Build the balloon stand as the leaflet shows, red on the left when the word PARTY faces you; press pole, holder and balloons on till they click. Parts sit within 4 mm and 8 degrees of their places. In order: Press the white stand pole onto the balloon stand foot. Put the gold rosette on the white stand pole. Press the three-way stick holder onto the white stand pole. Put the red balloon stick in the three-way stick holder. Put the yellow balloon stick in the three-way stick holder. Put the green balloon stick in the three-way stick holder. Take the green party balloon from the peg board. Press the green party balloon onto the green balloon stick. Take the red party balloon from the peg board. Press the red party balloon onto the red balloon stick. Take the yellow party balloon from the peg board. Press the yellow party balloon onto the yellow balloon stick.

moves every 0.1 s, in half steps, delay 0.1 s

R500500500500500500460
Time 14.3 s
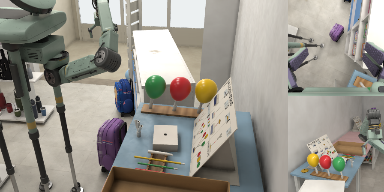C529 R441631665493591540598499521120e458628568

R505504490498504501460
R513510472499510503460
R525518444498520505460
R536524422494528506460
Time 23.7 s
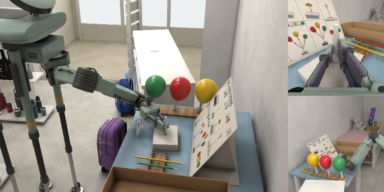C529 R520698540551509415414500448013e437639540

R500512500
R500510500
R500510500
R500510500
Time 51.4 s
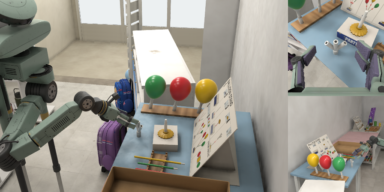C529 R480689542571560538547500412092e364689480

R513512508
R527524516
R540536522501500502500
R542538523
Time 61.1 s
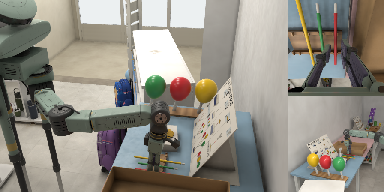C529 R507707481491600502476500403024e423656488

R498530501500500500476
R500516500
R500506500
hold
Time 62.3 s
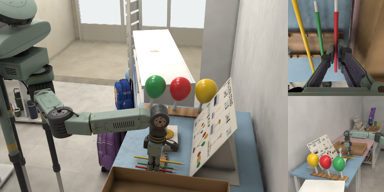C529 R507705482494600500477499403006e421655486

R503444545488480462500
R504446560485474452500
R504448571482472445500
R503448573484470444500e416522473
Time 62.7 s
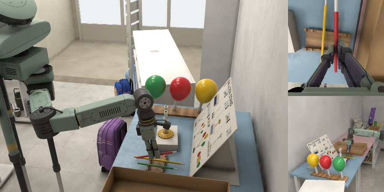C529 R507695491521597492490494401006e409652482

R500446577484468442500
R500444577484470444500
R503438586484470444500
R509434590486472448500
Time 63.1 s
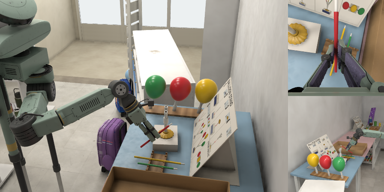C529 R507684507560579490507482402006e393657477

R516434594485474452500
R523436594487478458500
R529438594488480462500
R532438595489480464500
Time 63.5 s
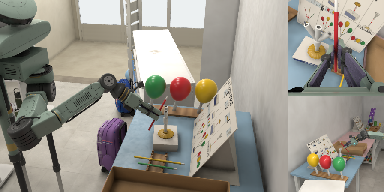C529 R511670526583555495516469406006e390661476

R532438595490482465500
R532440590490482465500
R532446589490482467500
R529458575492486471500
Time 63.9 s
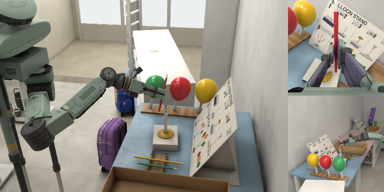C529 R518656548595531505519456412006e404664479

R521482546494490479500
R513504519495494487500
R506510504497496492500
Re495504498
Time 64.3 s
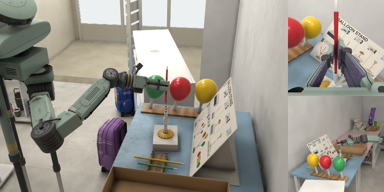C529 R521654554597520509518451415006e408668481

R499502498
hold
hold
R499502498
R498506494501498497500
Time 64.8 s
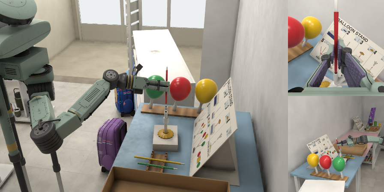C529 R521655554598520509518451415006e407668480

R497510492
R500510494
R501510496
R500510494
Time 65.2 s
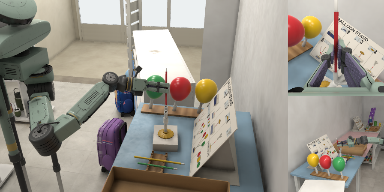C529 R521657553598519510518451415006e405671480

R498510494
R498508494
R501510496
R500510494
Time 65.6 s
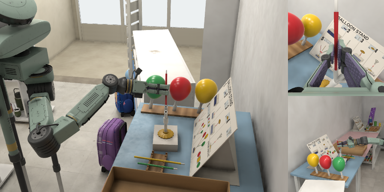C529 R521659552598519510518451415006e404673480

R500510494
R498508494
R500510494
R500510494
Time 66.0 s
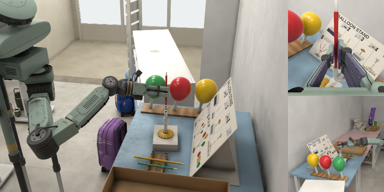C529 R521661551598519510518451415006e403675480

R500510494
R499508496
R499506498
hold
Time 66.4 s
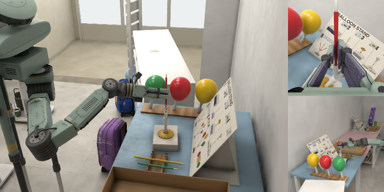C529 R521662550598518511518451415006e402676479

hold
R500500500
hold
hold
hold
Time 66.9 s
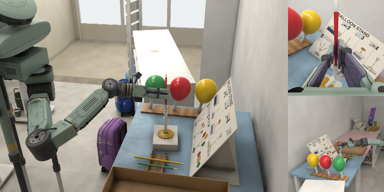C529 R520662550598519510518451415006e402676479

hold
hold
R500500500500500500518
hold
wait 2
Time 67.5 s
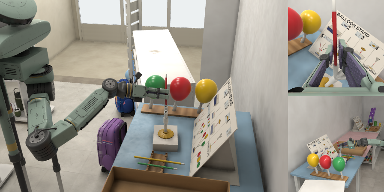C529 R520662550598519510518451415019e402676479

hold
hold
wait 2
R482496498
R462494494501502502500
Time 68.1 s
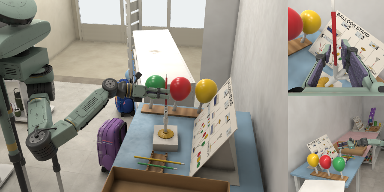C529 R519662550598519511518451415024e401676479

R444498480504506511500
R442510463507512525500
R462526446512518540500e464430489
R483540436514524550500
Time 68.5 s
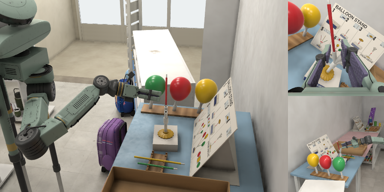C529 R509664543594534504519459411024e392668477

R497546431516528556500
R499548432517528560500
R500546434517528560500
R501544438514526559500
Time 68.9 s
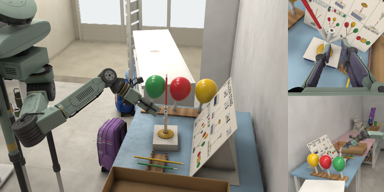C529 R509672531577564495515474405024e394658477

R503546437514528559500
R504546441514528559500
R508548440516528558500
R512552438516528558500
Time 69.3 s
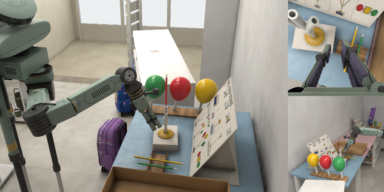C529 R510683516537593492502491400024e408648482

R513554436514528559500
R514552438514528557500
R512548445512524551500
R511542454511520543500e576496552
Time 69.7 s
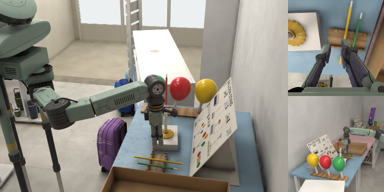C529 R512692505501600499486499401024e422647488

R508532463507516531500e559484547
R505520473504512522500e546486539
R504510486e524492521
R502504495499502503500e506500506
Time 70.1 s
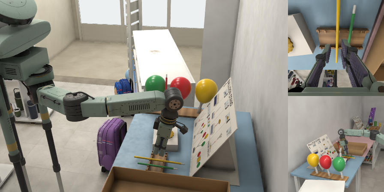C529 R513699498479598506476501403024e436646499

Re502500499
hold
R500504500
R497516499
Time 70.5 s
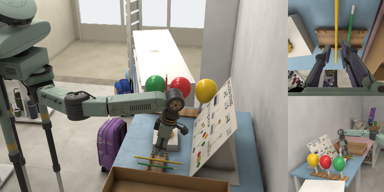C529 R514699498480598505476500403024e436646499

R493532498
R491546499
R490552501
R492544503
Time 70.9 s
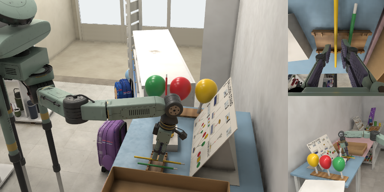C529 R512706498480598505476500403024e434648497

R494528502500500500476
R496514501
R498506501
hold
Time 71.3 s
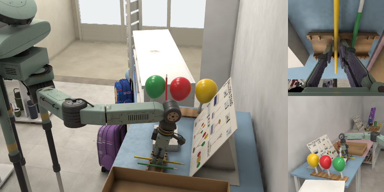C529 R511711499480598505476500403014e433651495

hold
hold
R500484500
R500466500499500498500
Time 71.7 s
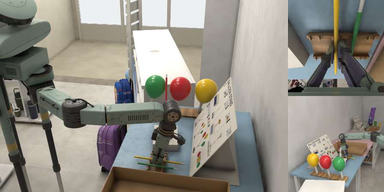C529 R511711499480598505476500403006e433651495

R502452506497500492500
R503446516497500484500
R506434530493500469500
R510420539490500455500
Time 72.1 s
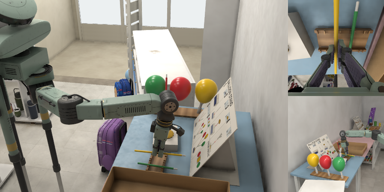C529 R512699502492600501476499403006e427644492

R510412545489498446500
R512410551489498440500
R513412555489498438500
R513412555487498439500
